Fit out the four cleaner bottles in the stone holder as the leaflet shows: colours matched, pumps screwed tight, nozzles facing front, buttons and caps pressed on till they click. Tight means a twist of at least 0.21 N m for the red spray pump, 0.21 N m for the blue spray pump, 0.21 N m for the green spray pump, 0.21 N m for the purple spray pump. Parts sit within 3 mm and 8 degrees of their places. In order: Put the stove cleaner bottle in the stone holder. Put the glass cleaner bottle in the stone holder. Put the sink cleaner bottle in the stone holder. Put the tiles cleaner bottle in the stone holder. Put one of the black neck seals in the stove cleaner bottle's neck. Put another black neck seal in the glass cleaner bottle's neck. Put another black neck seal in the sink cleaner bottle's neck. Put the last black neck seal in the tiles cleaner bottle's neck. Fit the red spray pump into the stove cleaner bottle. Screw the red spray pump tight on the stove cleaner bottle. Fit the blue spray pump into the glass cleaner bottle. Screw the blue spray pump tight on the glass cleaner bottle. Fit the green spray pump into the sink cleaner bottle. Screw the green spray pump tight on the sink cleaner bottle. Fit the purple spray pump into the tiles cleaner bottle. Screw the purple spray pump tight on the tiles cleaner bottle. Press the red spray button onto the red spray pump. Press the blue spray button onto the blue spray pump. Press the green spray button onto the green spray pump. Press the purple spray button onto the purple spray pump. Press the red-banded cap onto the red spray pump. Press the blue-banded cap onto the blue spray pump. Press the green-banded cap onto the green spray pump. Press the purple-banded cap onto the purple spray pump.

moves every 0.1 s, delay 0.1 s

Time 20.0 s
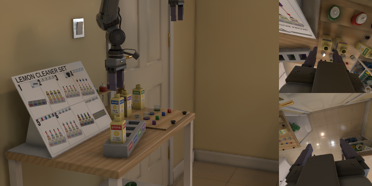C513 R550531841500600500543500590094e614429856 L473597694500600500543500590054e476482635

hold
hold
L500508500
L500517500
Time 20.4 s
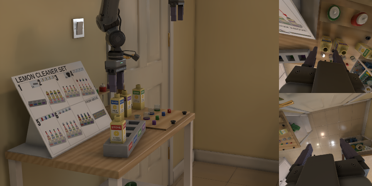C513 R550531841500600500543500590094e614429856 L473597694500600500543500590054e476482635

L501523500
L500524500
L500520500
L500514500
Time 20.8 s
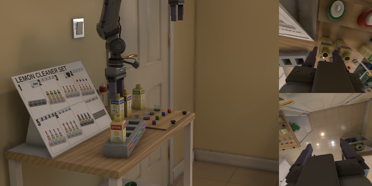C513 R550531841500600500543500590094e614429856 L473607694500600500543500590054e478488639

L500507500
hold
hold
L500500500500500500479
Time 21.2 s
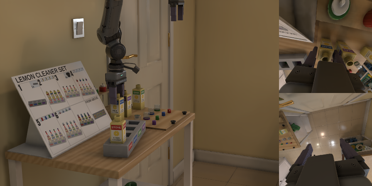C513 R550531841500600500543500590094e614429856 L473610694500600500543500590054e478489639

hold
hold
hold
hold
hold
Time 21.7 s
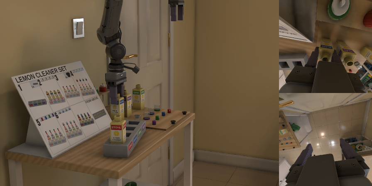C513 R550531841500600500543500590094e614429856 L473610694500600500543500590044e478489639

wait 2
L500488500
L500475498e496484489
L499462494e496477482
L501455489500499500500e499474475
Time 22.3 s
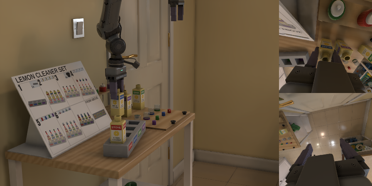C513 R550531841500600500543500590094e614429856 L473597692500600500543500590044e477483635

L503454480500498500500e505473467
L504459470500497500500e511473462
L505470459500496500500e517475459
L507481452500496499500
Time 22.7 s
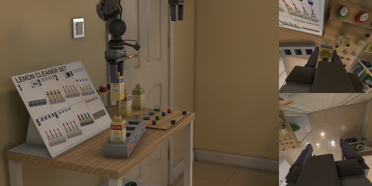C513 R550531841500600500543500590094e614429856 L474582680499600500539500592044e481471618

L508492449500496499500
L507499448500496500500
L507506447500496500500
L507509448500496500500
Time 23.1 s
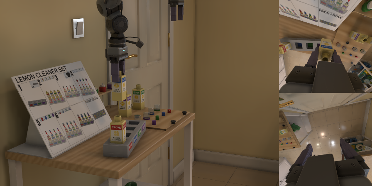C513 R550531841500600500543500590094e614429856 L477582654500600501532499595044e494465601

L508511448500495500500
L508512448499495500500
L507512447499496500500
L506512449500496500500
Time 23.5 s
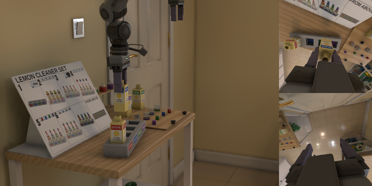C513 R550531841500600500543500590094e614429856 L480587631500600500526500597044e505460592

L507514452500496500500
L506517458500496500500
L504517471
L502514484
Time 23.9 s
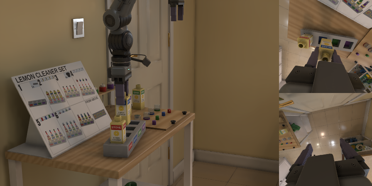C513 R550532841500600500543500590094e614429856 L482595615501600500522500598044e508459590

L500508494
L500502498500499501500
hold
hold
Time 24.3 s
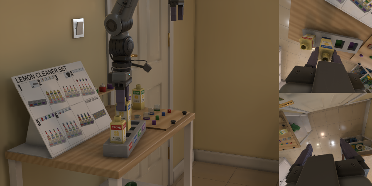C513 R550531841500600500543500590094e614429856 L482596614500600500521500598044e508460590

L500508501
L500516500
L501520500
L500519500499500499500
